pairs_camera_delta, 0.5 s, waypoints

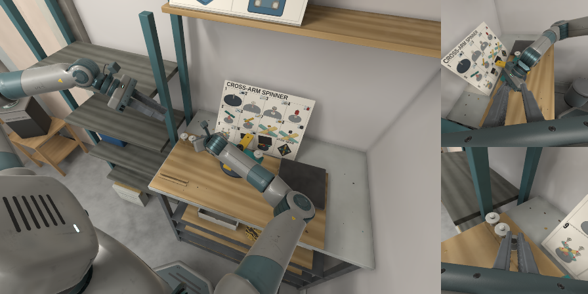R -96 -42 1036, -33 -15 93, 91 -32 28, 12. L -209 -120 772, 78 40 48, -1 77 -64, 28. Camera 851, 2 -64 -77

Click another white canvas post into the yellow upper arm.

R: position x=+27 y=-9 z=-63 rotation rx=-0.2 ry=+3.9 rz=+4.7 grip=-12 | L: position x=-1 y=+0 z=+0 rotation rx=+0.1 ry=-0.2 rz=-0.3
